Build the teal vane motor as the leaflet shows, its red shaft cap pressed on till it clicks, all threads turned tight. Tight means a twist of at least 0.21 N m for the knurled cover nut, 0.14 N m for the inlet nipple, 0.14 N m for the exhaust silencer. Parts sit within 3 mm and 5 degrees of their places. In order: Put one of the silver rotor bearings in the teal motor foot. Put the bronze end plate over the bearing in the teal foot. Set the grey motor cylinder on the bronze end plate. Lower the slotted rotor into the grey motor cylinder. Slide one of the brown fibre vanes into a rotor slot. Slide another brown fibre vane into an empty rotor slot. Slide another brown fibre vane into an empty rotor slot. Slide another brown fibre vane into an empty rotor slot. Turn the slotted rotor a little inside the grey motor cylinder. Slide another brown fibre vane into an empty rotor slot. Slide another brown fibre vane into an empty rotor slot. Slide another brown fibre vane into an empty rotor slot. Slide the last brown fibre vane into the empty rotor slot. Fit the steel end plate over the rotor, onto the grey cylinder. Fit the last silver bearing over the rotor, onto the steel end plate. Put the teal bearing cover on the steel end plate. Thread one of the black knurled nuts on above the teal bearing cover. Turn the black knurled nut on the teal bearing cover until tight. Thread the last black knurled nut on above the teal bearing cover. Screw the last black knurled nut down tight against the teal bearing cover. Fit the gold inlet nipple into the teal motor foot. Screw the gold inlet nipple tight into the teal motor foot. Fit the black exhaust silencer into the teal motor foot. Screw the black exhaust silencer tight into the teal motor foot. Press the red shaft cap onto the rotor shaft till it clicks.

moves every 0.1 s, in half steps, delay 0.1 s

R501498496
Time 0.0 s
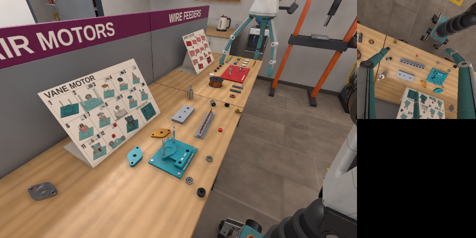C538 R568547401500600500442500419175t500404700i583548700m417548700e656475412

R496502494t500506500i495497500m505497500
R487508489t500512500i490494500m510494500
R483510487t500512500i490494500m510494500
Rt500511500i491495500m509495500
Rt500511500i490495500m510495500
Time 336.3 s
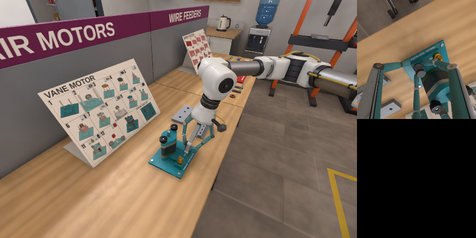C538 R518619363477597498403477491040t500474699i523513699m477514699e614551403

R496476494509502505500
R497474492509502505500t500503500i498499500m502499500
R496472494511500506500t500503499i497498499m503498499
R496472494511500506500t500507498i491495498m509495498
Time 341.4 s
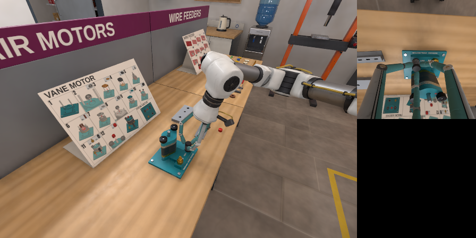C538 R516613362473596506420481443022t500482699i515508699m485509700e611564400

R501496498537368493500t500498500i502501500m498501500
R501496498542350490500t500497500i503501500m497502500
R501496498545344489500
R501498496545342489500i502502500m497501500
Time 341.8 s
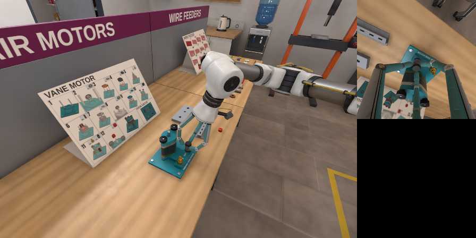C538 R516613363473596506464496407028t500480699i518510699m482511700e611562400

R501496496545340489500t500499500
R501498496545340489500i501501500
R501498498544340491500t500499501m500500499e509478505
R501498498544340491500t500499501
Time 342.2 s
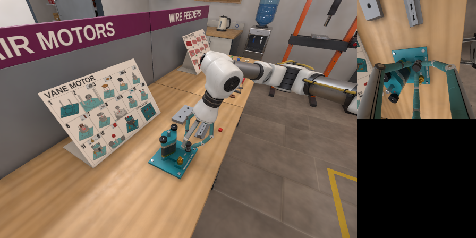C538 R516613363473596506548519414033t500478699i520511699m479512700e611559401

R501498498544340491500
R501496498545340489500
R501498496545342489500
R501496498545342489500
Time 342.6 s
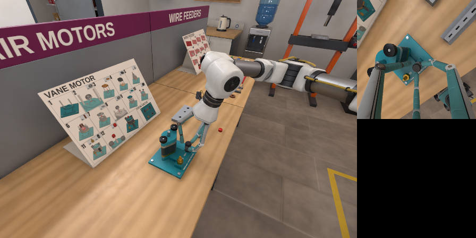C538 R516613363473596506595528486033t500477700i520511699m480512699e612556402

R501498496545342489500
R503498499545340489500
R501498498545340489500e509480505
R501498498544340491500
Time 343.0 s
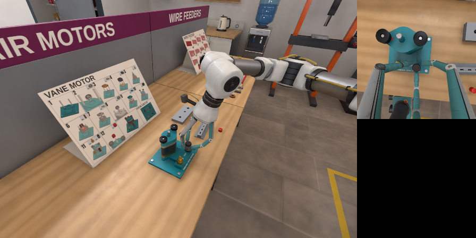C538 R516613363473596506578518560033t500477700i520511699m480512699e612554402

R501496496544340491500
R501496496543340489500
R501498496545340489500
R499498497545342489500
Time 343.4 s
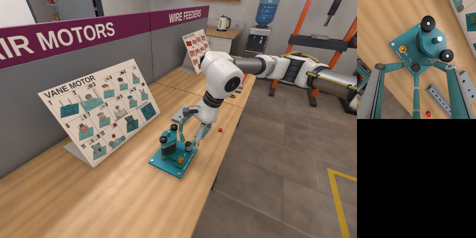C538 R516613363473596506494492599033t500477700i520511699m480512699e612551402

R501498498545342489500
R501498498545342489500t500503500i499499500m502499500
R501500496545340489500t500505500i496498500m504498500
R501500496542348490500t500505500e506486502
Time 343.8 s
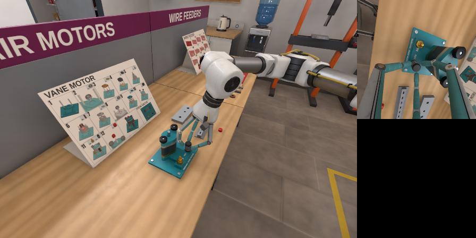C538 R516613363473596506421474556032t500478700i519511699m480511699e612550402

R501500496531388492500t500505500i496498500m504498500
R501498498517444496500t500500499i497498500m504498500
R501498498496520500500t500503499i499499500m501499500
R500498500476586506500t500507498i494496498m506496498
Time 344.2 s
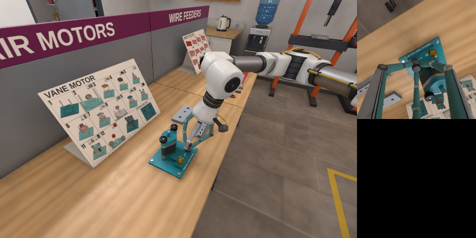C538 R516613362473596506404474490024t500481700i515509699m484509700e612548402

R501498498464630510500t500511497i489494496m510494496
R501498498458650510500t500507498i492497497m506496498
R499498497455656511500m504496498
R499498497455658511500i491497497m504495498
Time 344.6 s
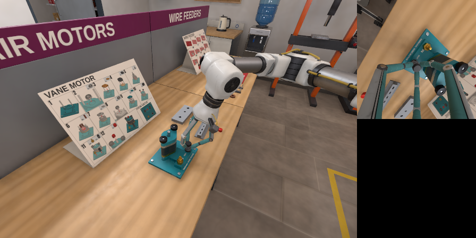C538 R516614363473596506410473535021t500483699i515508699m486509699e612549402

R499498497457660511500e503512499
R500498496457660511500t500508498i490496496m505495498
R500496496457660511500i489496496
R501498496455660511500t500510497i488495496m507494498
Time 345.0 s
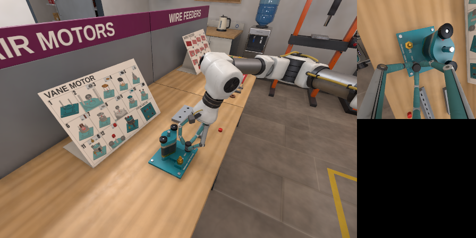C538 R516614363473596506481488598021t500482699i515508699m486508698e612552402

R501498498455660511500t500509497e504514500
R501498498455660511500t500506498i492497497m503495500
R499498497457660511500
R499498497457660511500i492498497
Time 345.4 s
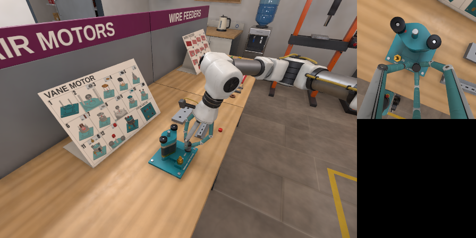C538 R516614363474596506562512577021t500483699i514508699m486509698e612554402

R500498496457660511500m504494499e504516500
R501500496457658511500i492497497m507493498
R501500496457658511500t500507498i491496497m508492497
R500498496455660511500t500508498i490495498m509491497
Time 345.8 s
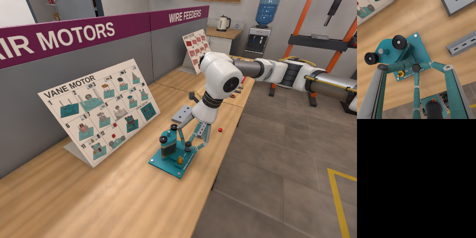C538 R516614363474596506596526499021t500483699i514508698m485510699e611556401

R500498496455660513500i490496498e508514501
R499498497455660511500
R499500497457660511500t500508497
R499500497457660511500
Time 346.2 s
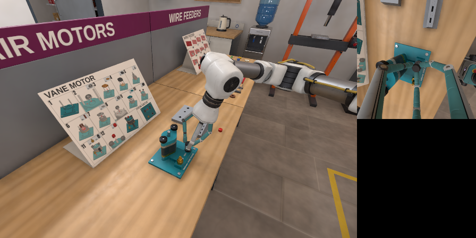C538 R516613363473596506558521421021t500483699i514508698m485509699e612558401

R497500497457660511500
R497500497457660511500
R497500497455660511500
R499500497457652511500
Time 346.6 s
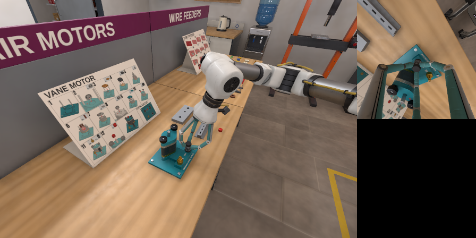C538 R517613363474596506476500403020t500484699i514508698m485509700e611562400

R499500497469612509500i488498497m509492495e509512499
hold
hold
hold
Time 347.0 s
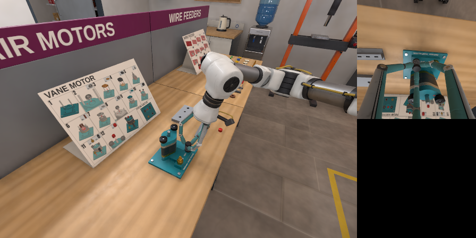C538 R517613363474596506421482441020t500484698i514509699m485509699e611564400

Rt500506499m510491495
hold
Rt500504500i491498498m508494497
Rt500502500i497499499m503498499
R498498499502492501500t500500499i501500500m499500500
R498496499513452499500t500499499i501501500m499501500
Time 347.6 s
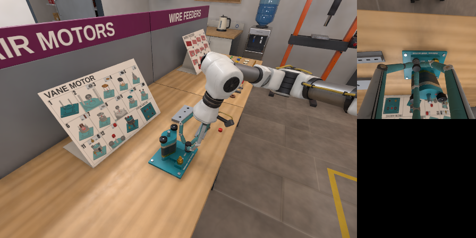C538 R516613363474596506419481444021t500483699i515509699m485509699e611564400

R499496497526406495500t500499500i501501500m498501500
R499498497537366493500t500499500i501502500m497502500
R501498496542348490500t500498500i502501500
R501498498545342489500
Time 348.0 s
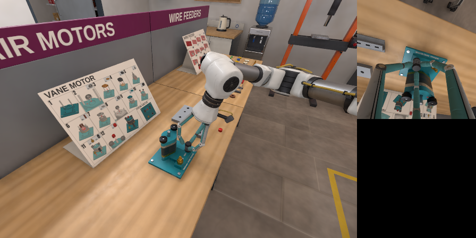C538 R516613363473596506446490416026t500481698i517510699m483510699e611563400

R501498498545342489500t500499500m499501500
R501498498545342489500t500499500i501501500
R501496496544342491500t500499501m499500500e509480505
R503496497544340491500
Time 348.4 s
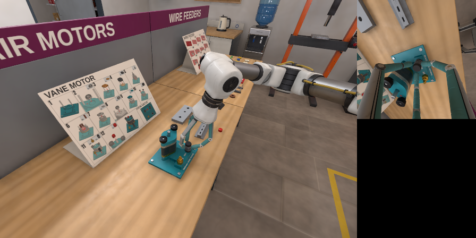C538 R516613363473596506528514405031t500479698i519511699m481512699e611560401

R501496496544340491500t500499501i501500500
R501498498545340489500t500499500
R501498498545340489500t500499500
R501498498545340489500t500499500e505482504
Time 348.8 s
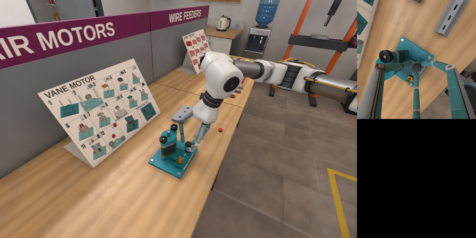C538 R516613363473596506589527464032t500478699i520511699m480511699e612557401

R503498497544342491500
R501496496544342491500
R501496496544342491500
R501498498545340489500
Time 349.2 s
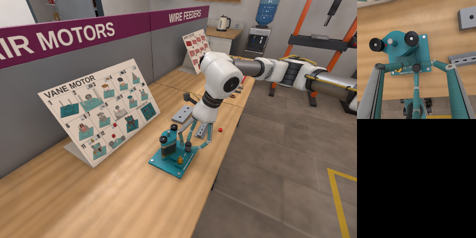C538 R516613363473596506584520550033t500477699i520511699m480511699e612554402

R501498498545340489500
R501498498545340489500e505482504
R501498496545340489500
R501496496545340489500
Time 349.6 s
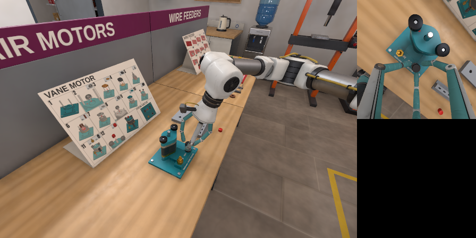C538 R516613363473596506515498599033t500477699i520511699m480511699e612552402

R501496496545340489500
R501498498545342489500
R499500497545342489500t500502500i499499501m502499500
R501502498545342489500t500505500i497498500m504498500
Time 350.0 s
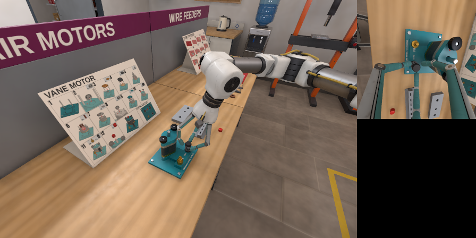C538 R516613363473596506435477573033t500477699i519511699m480511699e612550402

R501500498542348490500i496498500m504498500
R501500498531388492500t500501500i496497500m504498500
R501498498517442496500t500501500i499499500m501499500
R501498498494520500500t500506498i495497498m506497498e504496501
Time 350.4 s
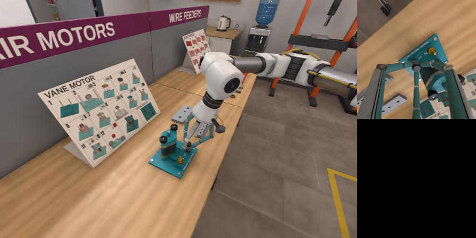C538 R516614363473596506404473498025t500480700i516509699m484509699e612549402

R501498496476586506500t500507498i493496497m507496497
R501498498462630509500t500505498i495497498m505497498
R501498496458650510500t500506498i493497497m504496498
R500498496455656511500i493497498
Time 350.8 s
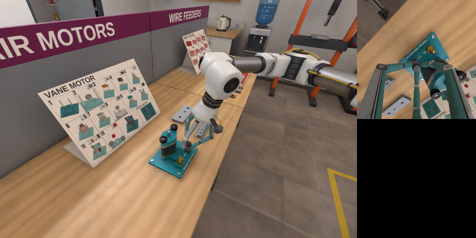C538 R516614363473596506407472525022t500481699i515508699m487509699e612549402

R500496496457658511500
R500496496457660511500
R500496496455660511500t500506499i492497497m505494499e503510499
R500498496455660511500t500507498i491496496m506493498
